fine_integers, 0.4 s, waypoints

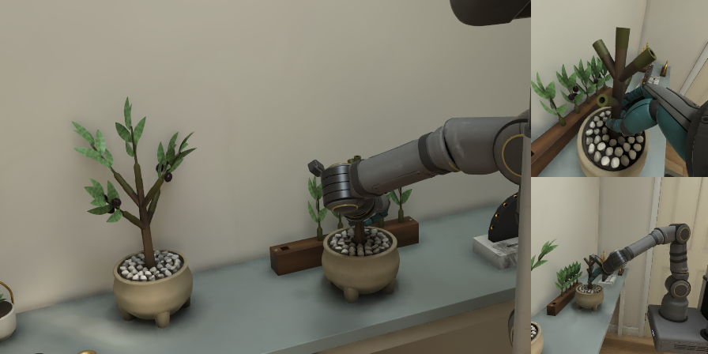R 493 41 139, 65 -2 -76, 0 -100 3, 11, tips 13 28 104, 18 51 105, 3 52 105. Base. Camera -599 711 728, 85 -38 -36, -43 -90 -7
49340,4118,13893,29282,205,10749,1141,1333,2762,10444,1804,5079,10510,333,5248,10514,0,0,0

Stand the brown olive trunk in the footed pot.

49332,4174,13769,29296,202,10726,1622,1356,2480,10490,1816,5387,10568,326,5537,10554,20,8,0
